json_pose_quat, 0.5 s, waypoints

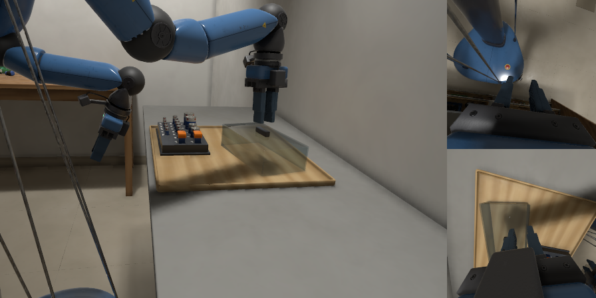R 571 26 919, 1 -9 -100, -91 -41 3, 25. L 161 207 767, -41 6 -91, -2 100 7, 35. Base. Camera 272 -781 1121, 23 92 -32, 97 -22 7
{"right": {"position": [0.571, 0.026, 0.919], "rotation": [0.036, 0.839, -0.542, 0.028], "gripper": 0.025}, "left": {"position": [0.161, 0.207, 0.767], "rotation": [0.210, 0.016, -0.977, -0.032], "gripper": 0.035}, "base": [0.000, 0.000, 0.000]}

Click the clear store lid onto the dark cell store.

{"right": {"position": [0.598, 0.100, 0.901], "rotation": [0.003, 0.777, -0.629, 0.001]}, "left": {"position": [0.138, 0.215, 0.755], "rotation": [0.243, 0.022, -0.969, -0.040]}}
